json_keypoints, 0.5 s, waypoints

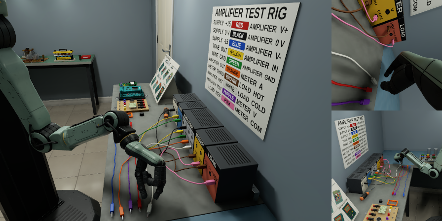R 681 43 61, 30 -55 -78, 93 35 11, 7, tips 19 38 149, 21 75 150, 8 53 89, -14 48 79. Base. Camera 944 -334 576, -44 78 -44, 87 49 1
{"arm": {"points": [645.1, 108.7, 154.8, 668.1, 38.4, 59.4, 693.4, 47.9, 62.2], "thumb": [19.3, 37.7, 148.9], "index": [21.1, 75.2, 149.9], "middle": [8.3, 52.6, 89.1], "ring": [-13.5, 48.3, 79.4]}, "base": [0.0, 0.0, 0.000]}

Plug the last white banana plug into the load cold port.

{"arm": {"points": [649.4, 104.9, 109.9, 672.9, 34.8, 14.6, 696.0, 43.4, 17.2], "thumb": [19.6, 38.7, 148.9], "index": [21.4, 73.4, 150.5], "middle": [8.3, 52.6, 90.1], "ring": [-13.5, 48.3, 80.4]}, "base": [0.2, 0.0, 0.001]}
